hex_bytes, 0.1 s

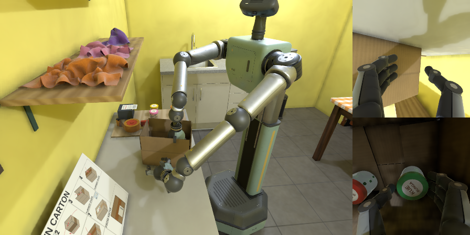R -7 714 860, -1 100 -1, 99 1 -15, 71, tips 0 -45 145, 23 43 147, 0 44 147, -23 43 147. L -106 710 743, -38 42 82, -91 0 -42, 59, tips 0 39 145, 23 -38 147, 0 -38 147, -23 -38 147. Base. Camera 786, 0 50 87, 100 1 0

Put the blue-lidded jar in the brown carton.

7FD7FE7738008008006F4800800800800800800800800800800800800800800800800800800866800800800800800800800800800800800800800800800
